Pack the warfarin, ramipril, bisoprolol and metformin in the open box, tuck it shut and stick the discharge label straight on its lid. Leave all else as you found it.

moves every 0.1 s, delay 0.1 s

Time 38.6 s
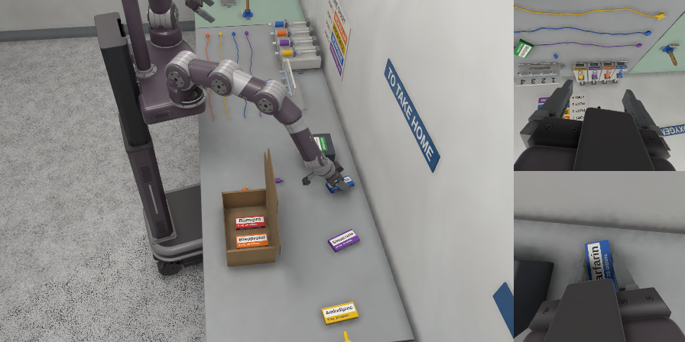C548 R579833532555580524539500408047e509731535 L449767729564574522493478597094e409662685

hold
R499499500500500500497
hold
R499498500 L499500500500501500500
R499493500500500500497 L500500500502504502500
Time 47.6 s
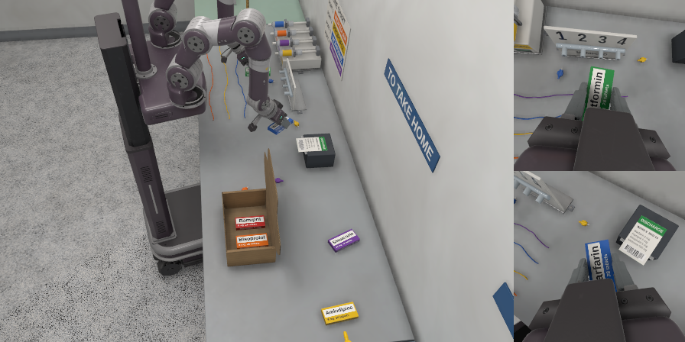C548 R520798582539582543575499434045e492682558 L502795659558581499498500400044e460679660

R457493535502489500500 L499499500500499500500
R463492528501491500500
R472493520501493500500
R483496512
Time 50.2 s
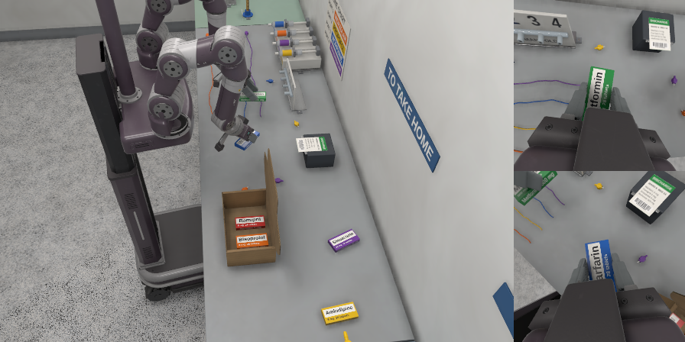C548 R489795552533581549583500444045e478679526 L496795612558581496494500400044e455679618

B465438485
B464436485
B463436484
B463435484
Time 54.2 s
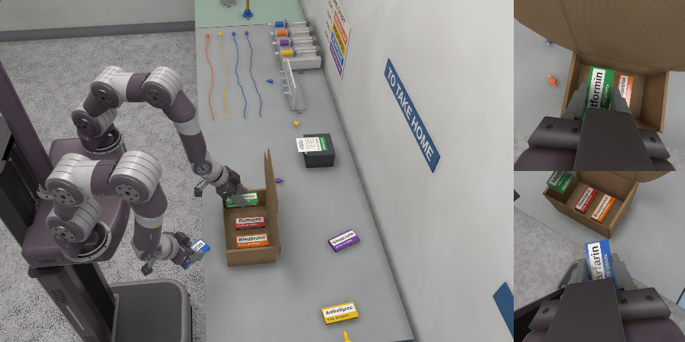C548 R450795433540581543572500431045e434679407 L487803489554584506511500401044e435688492

L504510499
L507518497
L510525495
L511530495500501500500
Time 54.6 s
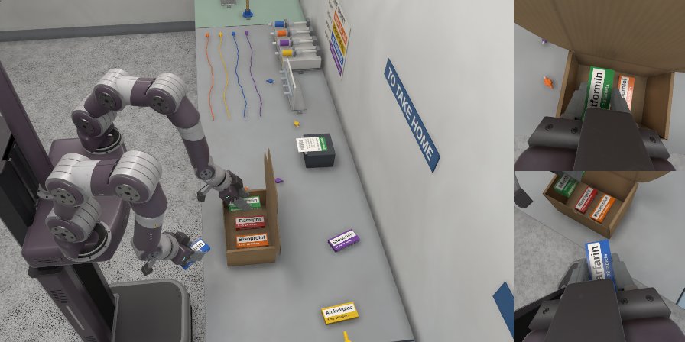C548 R450795433541581543572500431045e434679407 L489809488554584506511500401044e437692491

L509532496
L506530498
L503526499
L501520500
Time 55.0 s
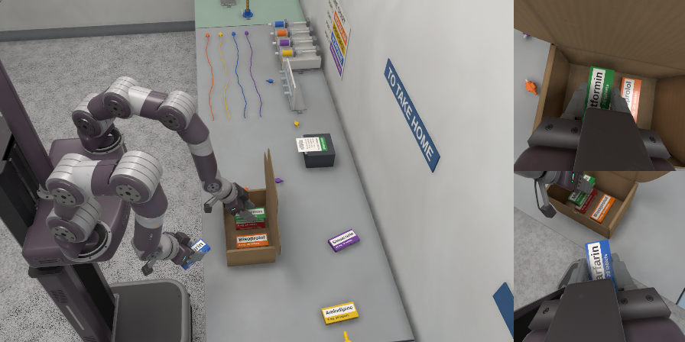C548 R451795433540581543572500431045e434679407 L493822486554584506510500400044e443705489

L500515501
L499510501
L499505500499500499511
L499502500
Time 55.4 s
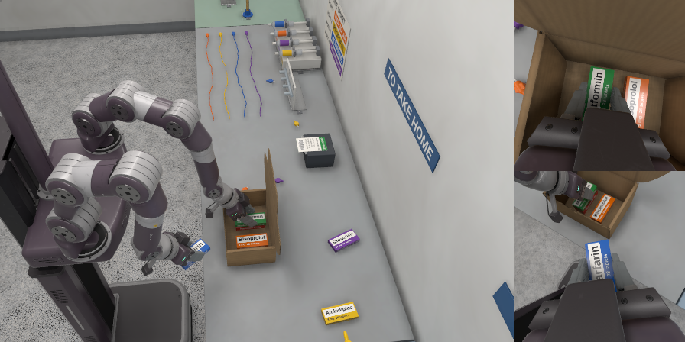C548 R451795433540581543572500431045e434679407 L493828486554584505510500400044e444712489

L499500501500500500500
L499499501
hold
hold
R504500505500503500500 L499494500
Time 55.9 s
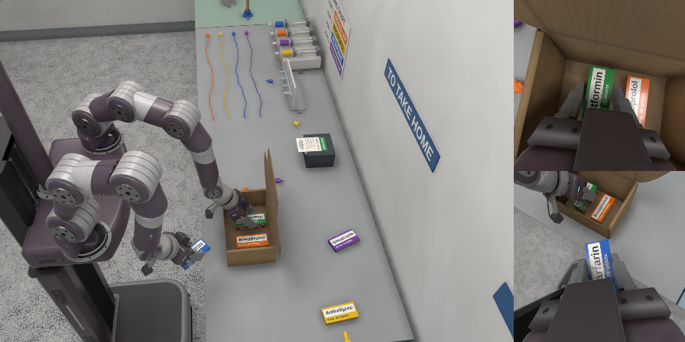C548 R451795433540581543573500431045e434679407 L493829486554584505510500400055e445713489

R511500511499506500500 L498487500
R520501520499511501500 L496476500499501499500
R528502527498515501500 L495467500499503499500
R532502533498517501500 L494461503498507498500
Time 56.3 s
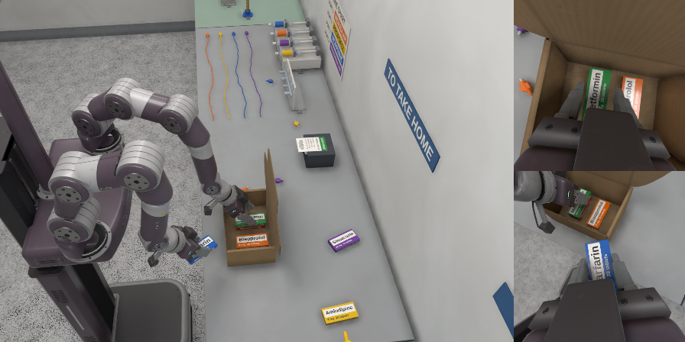C548 R457796439544582537564500423045e435679415 L493822486555583504509499400055e443708489

R532502535499518500500 L493460509498510498500
R533503536499520500500 L492464521499512498500
R533504535500520500500 L491472533500513499500
R532505533500519501500 L491483545501513500500
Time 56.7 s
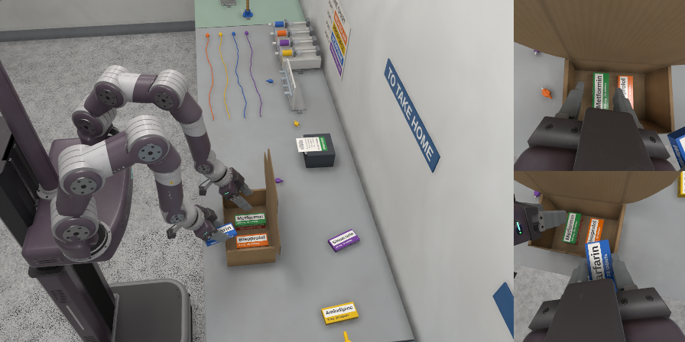C548 R472798453551583522541498409045e434680436 L490807491557582494494497400055e438694497

R532507529500519501500 L491491552501512500500
R529507522501517501500 L490498555502512500500
R523507515501514501500 L488502553502511500500
R515505507501509500500 L488503551501511499500
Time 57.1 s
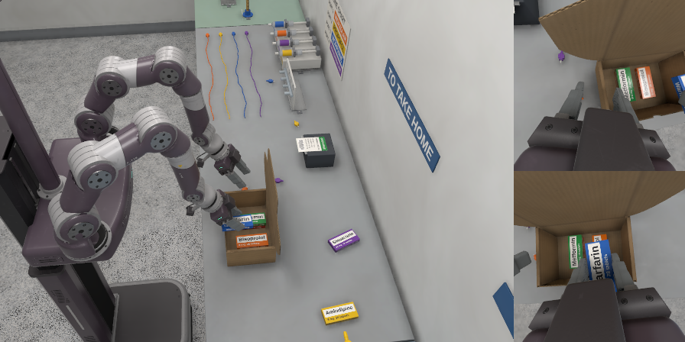C548 R485801464554584508516499401045e436685448 L486804513555582485476499403055e436689517

R507503502501505500500 L488504546501511499500
R502501500 L490504534501509499500
L493502522501507499500
L497501509
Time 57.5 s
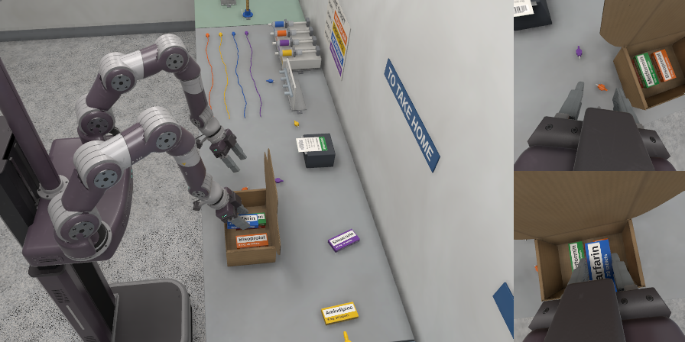C548 R488802466554584505510500400045e438688451 L482806530554581477462499407055e435691535

L499499502
hold
hold
hold
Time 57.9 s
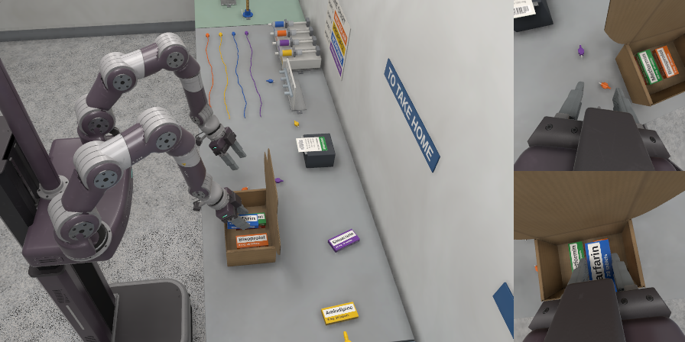C548 R488802466554584505510500400045e438688451 L482806532554581477460500408055e434691538

hold
R499499498 L500499498
R499499497
L500499498
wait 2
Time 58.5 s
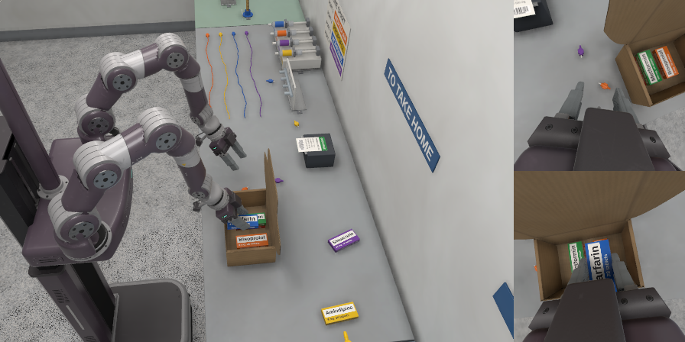C548 R488802465554584505510500400045e438688451 L482806531554581477460500408055e434691538

hold
R502505499
R505511499
R509520499
R511527500500499500500
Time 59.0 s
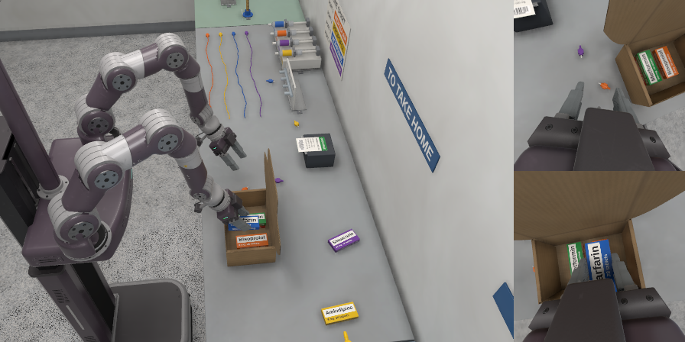C548 R489805465554584505510500400045e439690451 L482806531554581477460500408055e434691538

R511532500
R510533500
R506530499
R503526499
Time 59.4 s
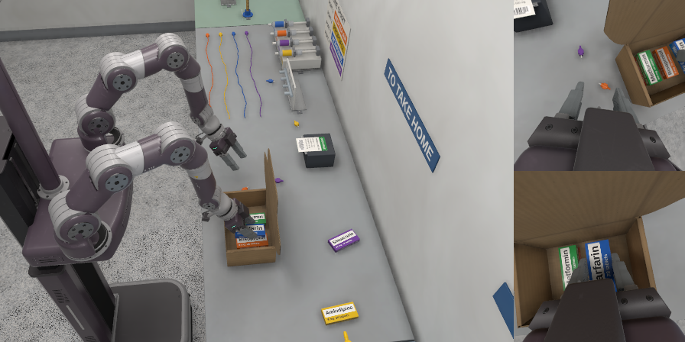C548 R494818466554584505510500401045e445702453 L482806531554581477460500408055e434691538

R501520499500499499500
R499515499
R499509499
R499505499500500500511
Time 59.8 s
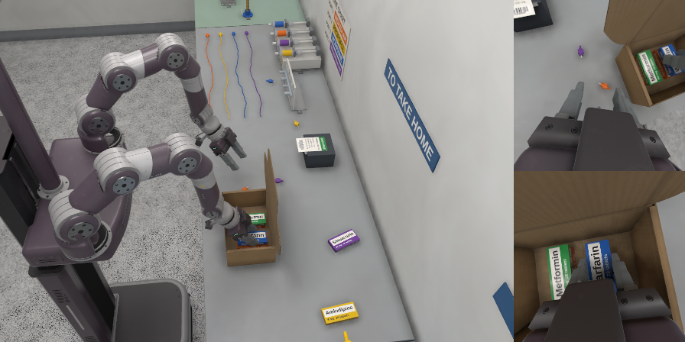C548 R495827466554584506511500401045e448712453 L482806531554581477460500408055e434691538

hold
R500501500
hold
hold
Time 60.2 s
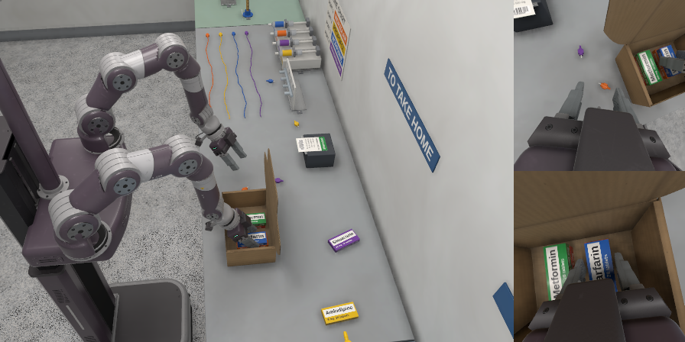C548 R495829466554584506511500401056e448713454 L482806531554581477460500408055e434691538

hold
R498494499 L501497498500503499500
R497488499 L504494498500507498500
R497481499501499500500 L507490498499512498500
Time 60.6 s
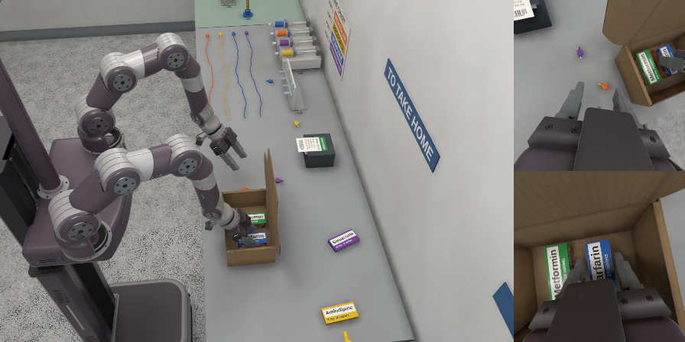C548 R495828466554584506511500401056e448713454 L483805531554581475458500409055e434691538

R496477499501496500500 L510487498499516497496
R497477500501492499500 L513483499499518497500
R497480500502488498500 L515481499499520497491
R497482500503485498500 L517479500499521497500
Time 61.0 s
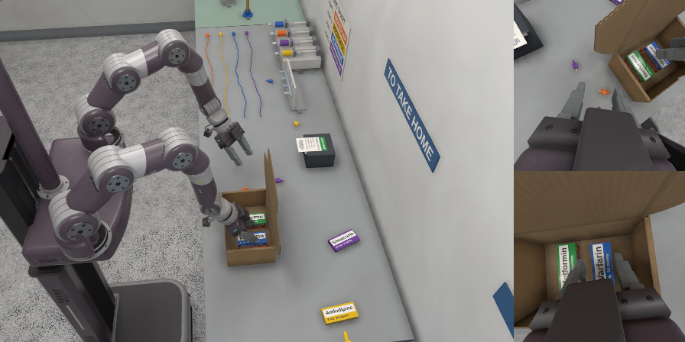C548 R494819466554583512519501402056e446704451 L488799531549578461438501422046e435690541

R497484499504484498500 L516478501499521498494
R497482498504482497500 L517477502499521499500
R495478496504481496500 L517477503498521499495
R494472492504480496500 L516478502498521499500
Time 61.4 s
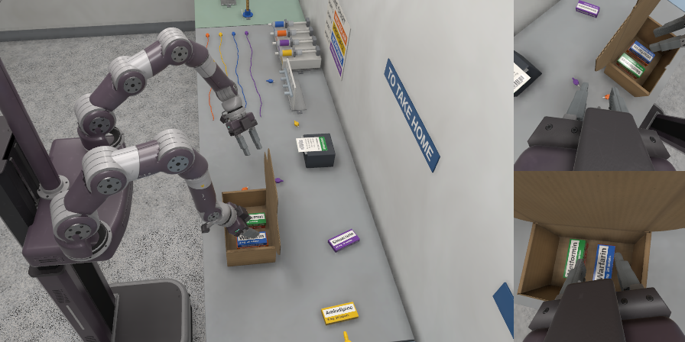C548 R493811466552580529543505410056e446699443 L496790532537576446417501445035e436690544

R494468487504479495496 L515479502498521499500
R494463480503479495500 L514483500498521500500
R496461475502479495497 L511489497497520500500
R499462470501480495500 L507495495497516500500
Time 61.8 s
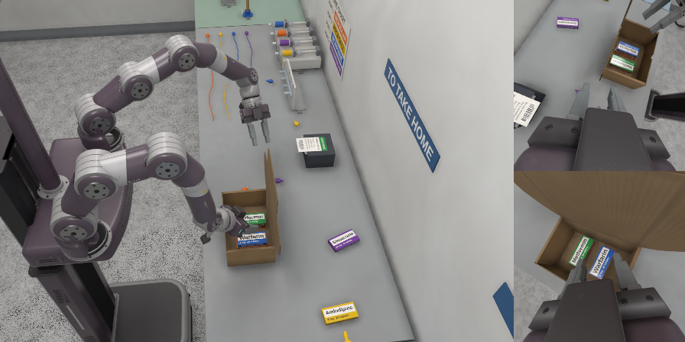C548 R490797460546575548568505427049e444689430 L502783533518574435404500472035e440697546

R502463467501481495496 L504498495498512500500
R505464463500482495500 L501499495499507500500
R509467461499483495496 L500500496499503500500
R513472460498484496500
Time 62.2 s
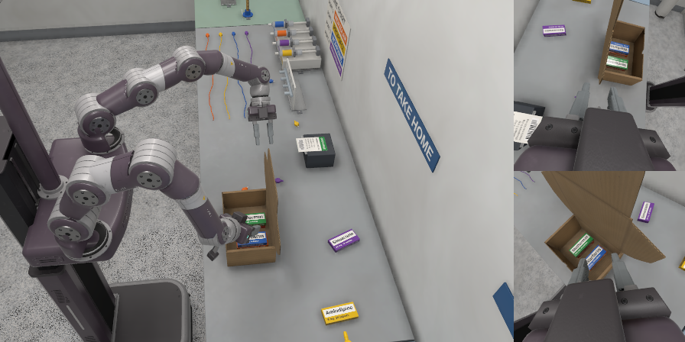C548 R492782446537571560585500448041e441679415 L504782531508572432401499487035e444707546

R518476460497483497495
R525482461497482498500
R530489463497481498500
R532500470498481500500
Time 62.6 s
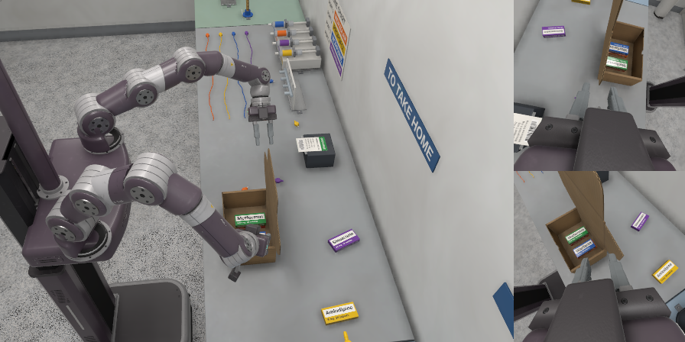C548 R501773430524572565596495471036e442678404 L504782531508572431401499488035e444708546

R532509478499480501500
R527517489500481503500
R520520499501483504500 L498499500
R512517505502487503500
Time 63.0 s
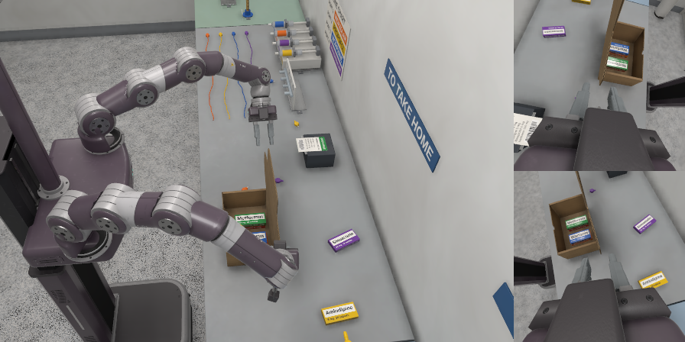C548 R514778421502573568600498500036e454696398 L505783531508572431401499487035e444708546

R505512507502492502500
R500505505
R498501503501499500500
R498499502
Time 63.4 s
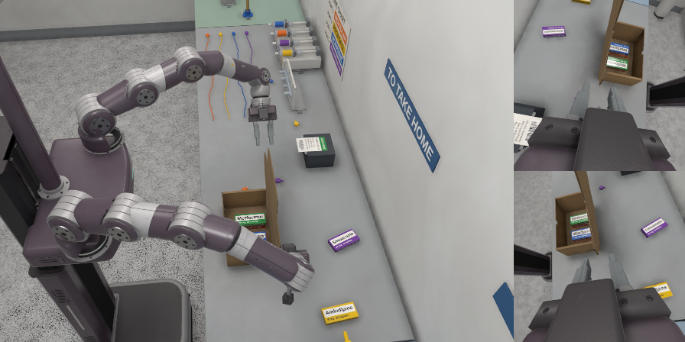C548 R516782423492572569600501510036e459711398 L504782531508572431401499487035e444707546

R499499501
R500499500500500499500
R499499500
hold
